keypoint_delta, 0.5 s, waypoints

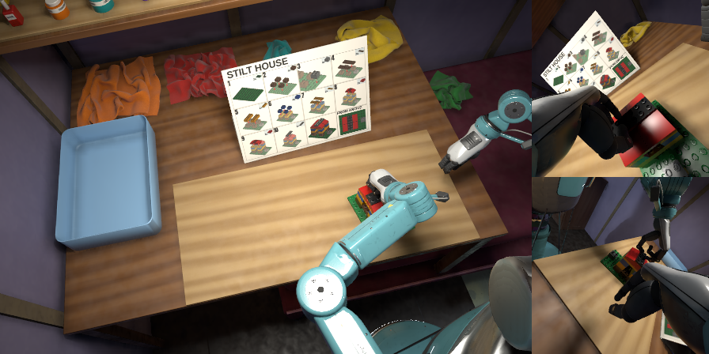R 446 970 514, 0 100 1, -90 0 -43, 2, tips 15 35 124, 16 59 125, 6 43 74. L 238 964 435, 0 100 1, 39 1 -92, 5, tips 17 -32 104, 18 -62 108, 6 -43 75. Base. Camera 1851, -6 89 46, 100 7 0

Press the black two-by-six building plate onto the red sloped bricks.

R500501501504500502495500498t500500500i500500500m500500500 L500520501498501502502501493t500498502i500498500m500500499 B500500500
